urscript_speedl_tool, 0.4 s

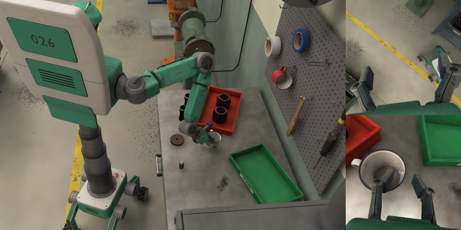R 256 1415 1186, 69 71 15, 20 0 -98, 40. L -647 1162 1706, 26 90 35, 81 -1 -58, 116. Base. Camera 1494, 2 71 70, 100 -2 0

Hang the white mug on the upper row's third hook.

speedl(in_tool([0.002, -0.001, 0.038, 0.00, 0.00, 0.00]), a=5) # right
rq_move(168) # right
speedl(in_tool([0.000, 0.000, 0.000, 0.00, 0.00, 0.00]), a=5) # left
rq_move(0) # left
set_base([0.000, 0.000, 0.000])
